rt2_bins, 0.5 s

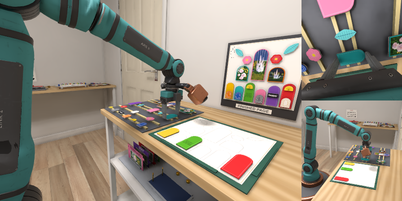R 557 -357 22, 0 0 -100, 82 -57 0, 79. Base. Camera -111 -457 249, 93 29 -23, 30 -95 1

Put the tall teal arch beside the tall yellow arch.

0 95 119 148 128 128 128 83 128 128 128
